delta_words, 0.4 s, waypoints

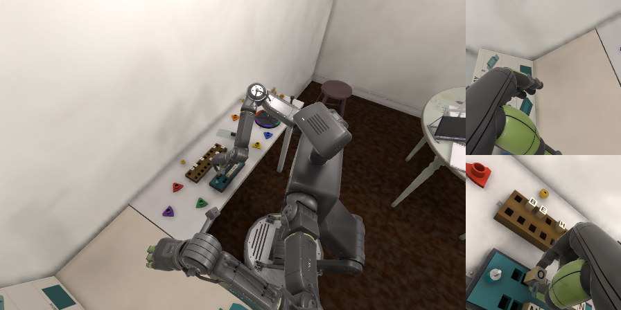R -70 1020 741, -2 100 1, -81 -2 58, 6, tips 15 31 124, 16 59 125, 6 45 62, -11 42 56, -22 42 51. L -156 707 215, 0 100 0, 94 0 -33, 96, tips 15 12 123, 21 -106 124, 4 -106 125, -13 -107 122, -28 -104 102. Base. Camera 1087, 0 77 64, 100 0 0

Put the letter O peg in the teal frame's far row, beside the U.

R down 11 close 6t503517495i502485495m500500500r500500500l500500500 L right 0 tipaway 0 B500500500
